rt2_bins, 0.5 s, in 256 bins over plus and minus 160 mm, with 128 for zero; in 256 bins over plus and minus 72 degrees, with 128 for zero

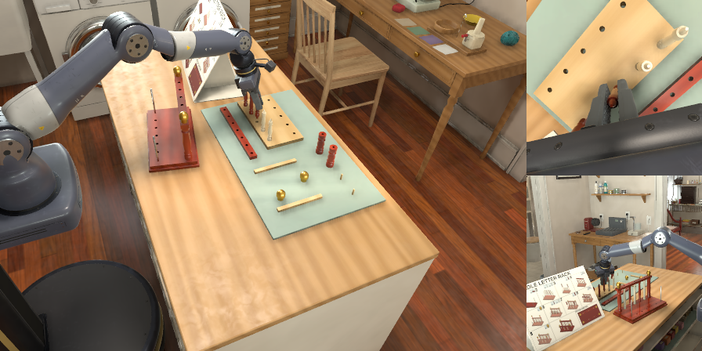R 759 143 94, 28 -16 -95, -49 -87 0, 12. Base. Camera 288 -871 891, 31 63 -71, 91 -40 4

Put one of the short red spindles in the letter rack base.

0 82 146 195 128 128 135 255 128 128 128
